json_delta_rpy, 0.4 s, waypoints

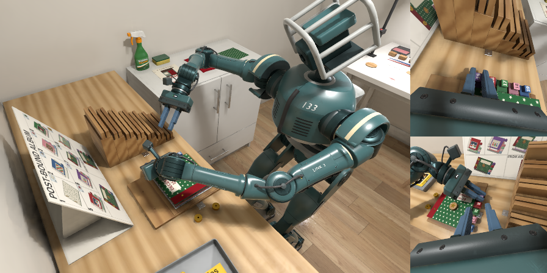R 515 -200 146, 67 46 -58, 57 -82 0, 28. L 607 -145 46, 9 -78 -62, -99 -12 1, 14. Base. Camera 775 483 749, -39 -63 -67, -86 51 2

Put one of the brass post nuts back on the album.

{"right": {"position": {"x": -0.1, "y": 0.0, "z": 0.1}}, "left": {"position": {"x": 0.1, "y": 1.4, "z": -1.3}, "rotation": {"roll": -0.6, "pitch": -0.1, "yaw": 0.0}, "grip": 0.00}, "base": {"forward": 0.1, "left": 0.0, "turn_left": 0.0}}
